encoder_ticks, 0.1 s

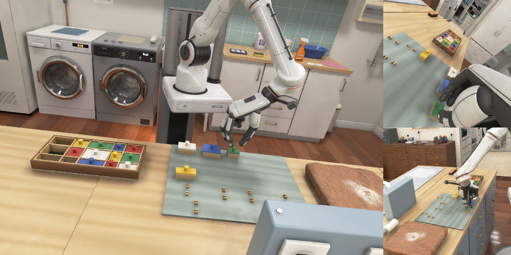R joints -26 23 113 -54 85 122, 488 82 78, 1 0 -100, -23 -97 0, 17, tips 21 47 176, 34 86 178, 9 86 178, -14 57 94, -30 55 84. Torso joints 590. Base. Camera 1259 -342 579, -84 26 -48, 23 96 12
1747,2314,3334,1433,3017,3435,17,21,47,176,34,86,178,9,86,178,-14,57,94,-30,55,84,590,0,0,2048

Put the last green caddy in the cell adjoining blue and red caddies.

1747,2318,3337,1435,3009,3442,17,21,47,177,34,86,178,9,86,178,-14,57,94,-30,55,85,589,0,0,2048
